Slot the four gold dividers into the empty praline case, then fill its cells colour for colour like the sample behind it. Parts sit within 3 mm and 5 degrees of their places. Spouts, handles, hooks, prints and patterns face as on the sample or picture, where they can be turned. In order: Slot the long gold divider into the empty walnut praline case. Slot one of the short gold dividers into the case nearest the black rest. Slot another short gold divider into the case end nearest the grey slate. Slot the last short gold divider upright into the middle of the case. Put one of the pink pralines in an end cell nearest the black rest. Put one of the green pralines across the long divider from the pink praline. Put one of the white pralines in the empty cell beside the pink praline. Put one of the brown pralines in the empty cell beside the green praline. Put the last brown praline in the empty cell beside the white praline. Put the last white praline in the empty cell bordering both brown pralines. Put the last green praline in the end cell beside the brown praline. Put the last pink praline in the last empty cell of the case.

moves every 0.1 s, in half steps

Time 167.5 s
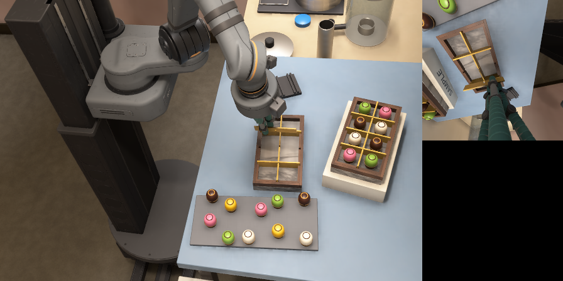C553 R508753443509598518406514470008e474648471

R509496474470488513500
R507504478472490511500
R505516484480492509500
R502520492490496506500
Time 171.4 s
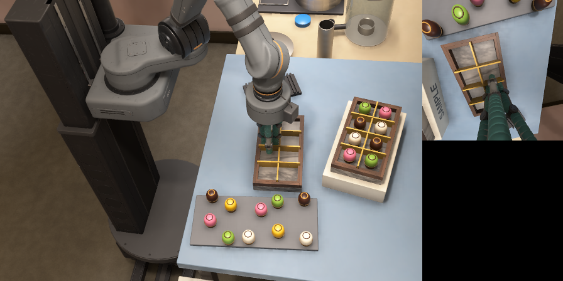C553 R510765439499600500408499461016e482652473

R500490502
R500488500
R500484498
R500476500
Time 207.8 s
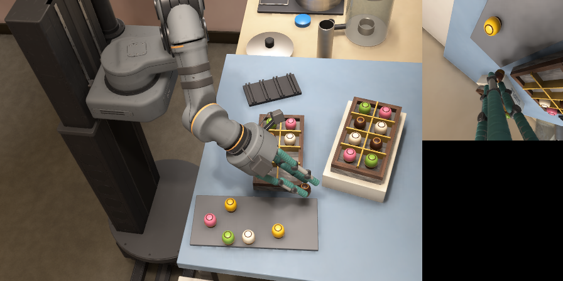C553 R528753403568573489428568512027e469659454

R484472571
R481488593
R481498599
R481508587
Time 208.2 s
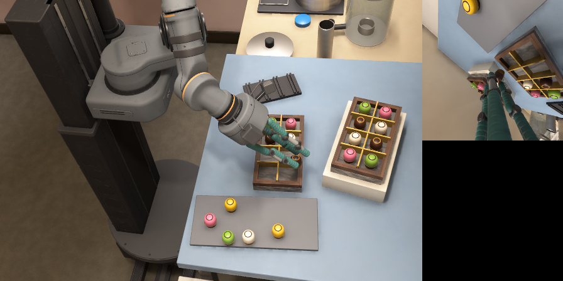C553 R524749421568573489428569512027e466652470

R486514568
R493520538
R495522516
R498516502
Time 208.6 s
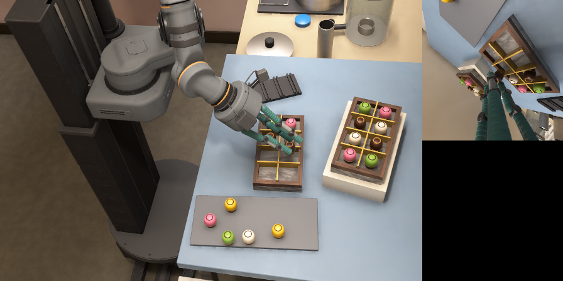C553 R522752430568573489428569512027e465652474

hold
hold
hold
hold
R500508502
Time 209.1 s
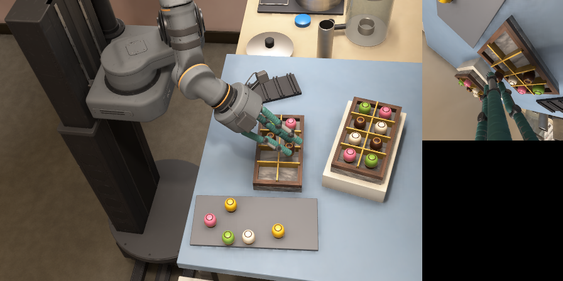C553 R521753430568573489428569512027e465652474

R500518502
R500524502
R500526500
R500524500
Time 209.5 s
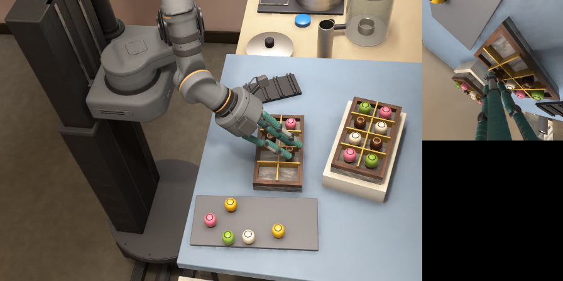C553 R522757431568573490428569512027e465654470

R500518500
hold
R500502500500500500504
hold
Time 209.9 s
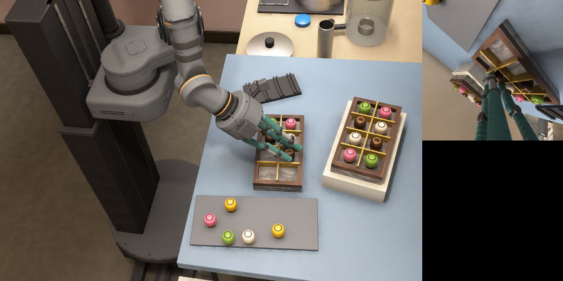C553 R522760431568573490428569512028e466656469

hold
R500502500
hold
hold
R500488500
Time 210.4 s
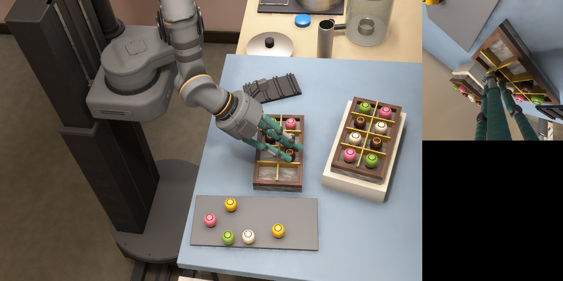C553 R522760431568573490428569512031e466656469

R498474498500500500506
R490464486500504500500
R481468471500506500500
R468482443500510500500
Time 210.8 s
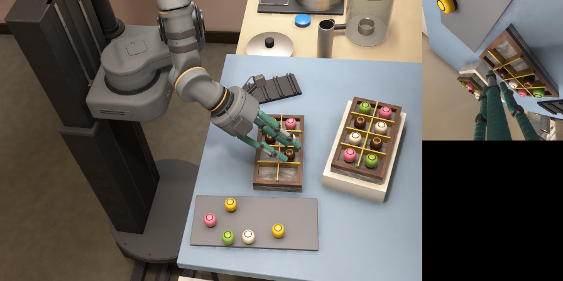C553 R519754428567573488428569513037e464652472

R455494418500514500500
R445500406500518502500
R441500404500518502500
R441500406500518502500
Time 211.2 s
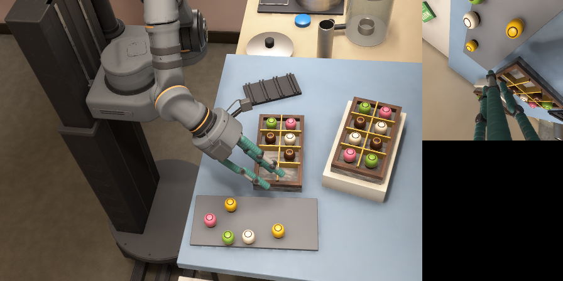C553 R508753409565574480430568522037e461654463

R441500404500518502500
R443500404500518500500
R445500408500518500500
R453506424500516502500
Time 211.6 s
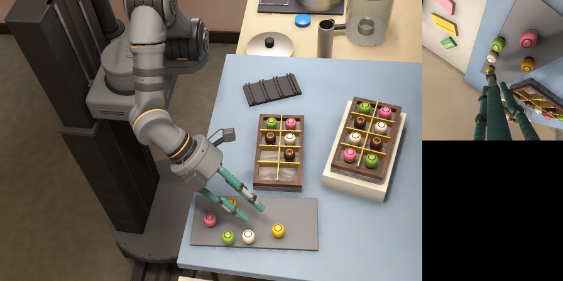C553 R495753386561574472433567533037e456657451

R464510441500512502500
R479516465498508500500
R492520486498504500500
R500514500
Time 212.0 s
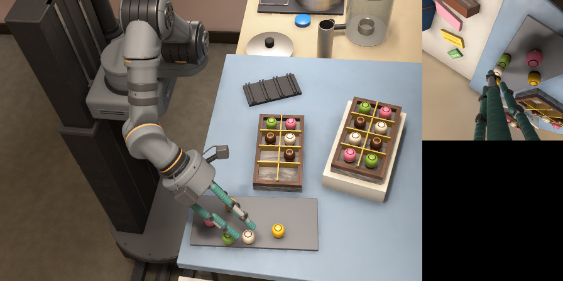C553 R491757380559574469435567535037e454660445

R500504502
hold
hold
hold
R506506496
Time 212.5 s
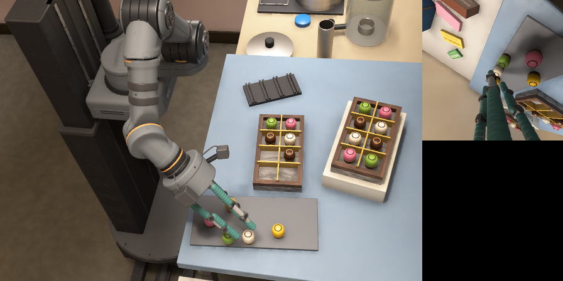C553 R491757380559574469434567535037e454660445

R510514494
R512520492
R514522492
R510520494
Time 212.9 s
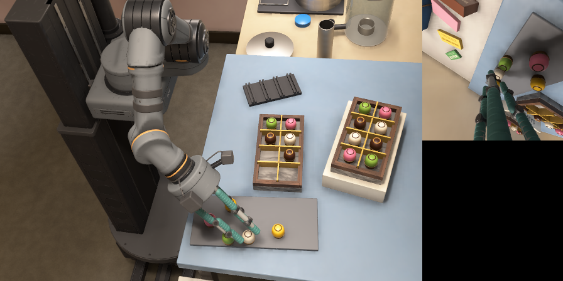C553 R493761379559574469434567535037e455662442

R506516498
R502508498
hold
R500500500
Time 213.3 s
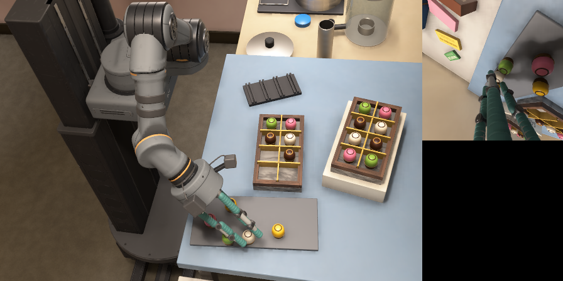C553 R494763378559574469434567535037e456664441

R500500500500500500489
hold
hold
hold
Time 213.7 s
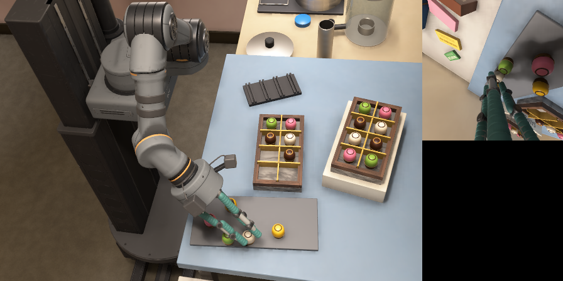C553 R494763378559574469434567535030e456664441

hold
hold
hold
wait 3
R500486500
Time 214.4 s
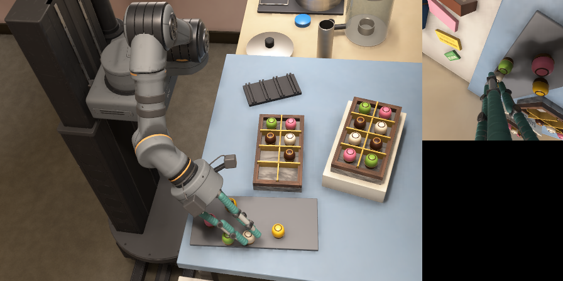C553 R494763378559574469434567535028e456664441

R502468502
R502446508
R505436518
R512450546
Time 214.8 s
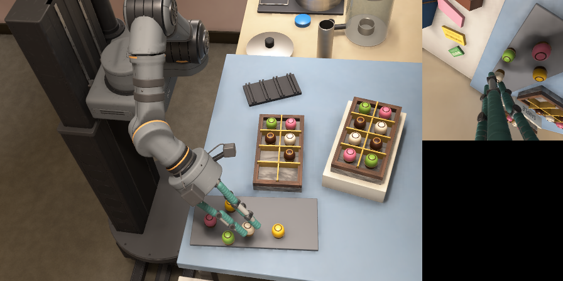C553 R495753380559574468434567535028e457658447

R521474575
R529490597
R532498605
R530500609
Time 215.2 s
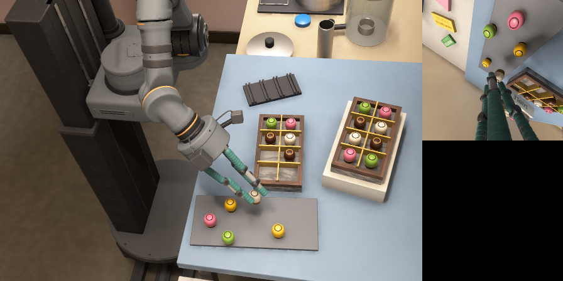C553 R500749399559574468435567535028e459652464

R530502609
R530502607
R531502603e497492588
R525506587e491498574
